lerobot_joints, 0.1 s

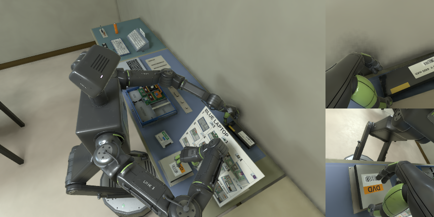R joints 98 52 -107 102 128 -90 -110, 352 -224 896, 0 0 -100, -91 41 0, 56, tips 15 11 124, 24 82 126, 6 83 125, -10 40 66, -22 39 60. L joints 79 7 -90 52 -134 51 -95, 707 9 845, 16 -31 -94, -95 -32 -5, 62, tips 15 -9 125, 23 -85 125, 6 -85 125, -10 -40 66, -21 -39 60. Torso joints 367. Base. Camera 188 -532 1737, 11 63 -77, 98 -20 -2
{"right_j1.pos": 98.4, "right_j2.pos": 51.7, "right_j3.pos": -107.3, "right_j4.pos": 102.4, "right_j5.pos": 128.1, "right_j6.pos": -90.4, "right_j7.pos": -109.8, "right_grip.pos": 59, "right_thumb_x.pos": 14.9, "right_thumb_y.pos": 11.2, "right_thumb_z.pos": 124.4, "right_index_x.pos": 23.8, "right_index_y.pos": 82.2, "right_index_z.pos": 125.7, "right_middle_x.pos": 6.4, "right_middle_y.pos": 82.7, "right_middle_z.pos": 125.1, "right_ring_x.pos": -10.2, "right_ring_y.pos": 40.1, "right_ring_z.pos": 65.7, "right_little_x.pos": -21.8, "right_little_y.pos": 39.0, "right_little_z.pos": 59.7, "left_j1.pos": 78.6, "left_j2.pos": 7.5, "left_j3.pos": -89.8, "left_j4.pos": 51.8, "left_j5.pos": -133.8, "left_j6.pos": 51.3, "left_j7.pos": -94.9, "left_grip.pos": 64, "left_thumb_x.pos": 15.0, "left_thumb_y.pos": -8.6, "left_thumb_z.pos": 124.5, "left_index_x.pos": 23.4, "left_index_y.pos": -85.3, "left_index_z.pos": 125.4, "left_middle_x.pos": 6.3, "left_middle_y.pos": -85.4, "left_middle_z.pos": 125.4, "left_ring_x.pos": -9.7, "left_ring_y.pos": -40.5, "left_ring_z.pos": 66.1, "left_little_x.pos": -21.3, "left_little_y.pos": -39.0, "left_little_z.pos": 59.7, "t1.pos": 367.3, "forward.pos": 0.0, "left.pos": 0.0, "turn_left.pos": 0.0}

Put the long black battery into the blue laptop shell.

{"right_j1.pos": 98.4, "right_j2.pos": 51.7, "right_j3.pos": -107.3, "right_j4.pos": 102.4, "right_j5.pos": 128.1, "right_j6.pos": -90.3, "right_j7.pos": -109.7, "right_grip.pos": 59, "right_thumb_x.pos": 14.9, "right_thumb_y.pos": 10.9, "right_thumb_z.pos": 124.4, "right_index_x.pos": 23.6, "right_index_y.pos": 82.9, "right_index_z.pos": 125.8, "right_middle_x.pos": 6.4, "right_middle_y.pos": 82.7, "right_middle_z.pos": 125.6, "right_ring_x.pos": -10.3, "right_ring_y.pos": 39.8, "right_ring_z.pos": 64.8, "right_little_x.pos": -21.5, "right_little_y.pos": 38.9, "right_little_z.pos": 59.7, "left_j1.pos": 78.5, "left_j2.pos": 6.7, "left_j3.pos": -89.8, "left_j4.pos": 50.7, "left_j5.pos": -134.0, "left_j6.pos": 50.9, "left_j7.pos": -95.0, "left_grip.pos": 65, "left_thumb_x.pos": 15.2, "left_thumb_y.pos": -8.3, "left_thumb_z.pos": 124.5, "left_index_x.pos": 23.4, "left_index_y.pos": -85.5, "left_index_z.pos": 125.4, "left_middle_x.pos": 6.3, "left_middle_y.pos": -85.6, "left_middle_z.pos": 125.5, "left_ring_x.pos": -9.8, "left_ring_y.pos": -40.6, "left_ring_z.pos": 65.7, "left_little_x.pos": -21.5, "left_little_y.pos": -39.3, "left_little_z.pos": 59.5, "t1.pos": 367.3, "forward.pos": -0.2, "left.pos": 0.1, "turn_left.pos": 0.0}
